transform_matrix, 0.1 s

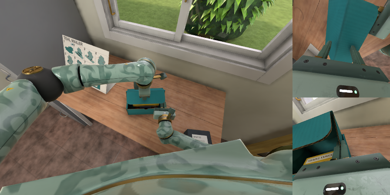R 439 -171 109, 97 -20 -15, -21 -98 -5, 2. L 453 -62 200, 27 -3 -96, -96 11 -27, 60. Base. Head -10 56. Camera 108 -13 672, 55 -10 -83, -17 -98 0
right matrix: 0.138 -0.207 0.969 0.439 -0.083 -0.977 -0.197 -0.171 0.987 -0.053 -0.152 0.109; gripper: 0.002
left matrix: -0.117 -0.955 0.272 0.453 -0.993 0.113 -0.030 -0.062 -0.002 -0.274 -0.962 0.200; gripper: 0.060
base: 0.000 0.000 0.000
head: -0.176 0.983

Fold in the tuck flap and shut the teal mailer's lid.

right matrix: 0.147 -0.213 0.966 0.440 -0.083 -0.976 -0.202 -0.172 0.986 -0.050 -0.161 0.110; gripper: 0.000
left matrix: -0.113 -0.956 0.273 0.462 -0.994 0.108 -0.031 -0.062 0.000 -0.274 -0.962 0.179; gripper: 0.061
